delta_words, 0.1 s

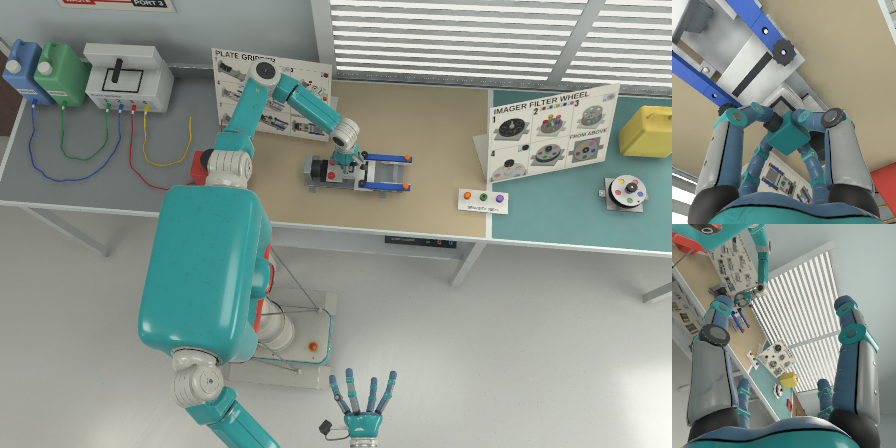R -18 1282 83, -1 7 100, 93 -36 3, 126, tips 0 -73 123, 72 0 123, 0 72 123, -72 0 123. L -63 1696 810, 0 100 0, -8 0 -100, 30, tips 0 21 122, 24 0 122, 0 -22 123, -26 0 122. Base. Camera 1814, -6 94 33, 100 6 0

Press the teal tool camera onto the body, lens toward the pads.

R right 0 tipaway 0 L right 6 down 7 away 2 tipaway 0 close 14t500480489i470497483m499531481r530497483 B500500500
